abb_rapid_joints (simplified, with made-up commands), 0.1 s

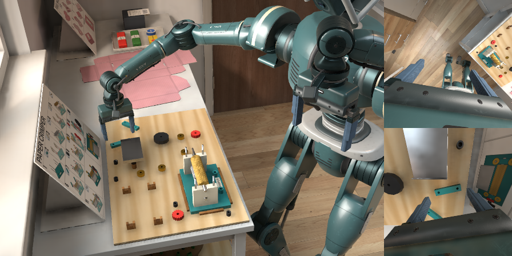R joints 54 72 -71 64 -93 71 -83, 423 -583 60, 0 0 -100, 96 -28 0, 88. L joints 138 44 -107 96 -54 105 -129, 405 217 478, 0 0 -100, 0 -100 0, 110. Torso joints 412. Base. Camera 1103 657 1065, -51 -63 -58, -75 66 -4
T_ROB_R: MoveAbsJ [54.0,72.0,-71.4,64.4,-93.0,71.1,-82.7], v10, fine, tool0;
T_ROB_R: g_MoveTo 88.5;
T_ROB_L: MoveAbsJ [138.1,44.2,-106.6,95.7,-54.5,104.5,-128.8], v10, fine, tool0;
T_ROB_L: g_MoveTo 110.0;
Set_torso [412.5];
Set_base [0.0,0.0,0.0];

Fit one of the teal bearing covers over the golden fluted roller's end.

T_ROB_R: MoveAbsJ [53.2,71.1,-71.6,63.0,-92.8,69.9,-83.3], v60, fine, tool0;
T_ROB_L: MoveAbsJ [138.0,44.1,-106.6,95.6,-54.5,104.5,-128.8], v10, fine, tool0;
Set_base [-0.2,-0.1,0.0];
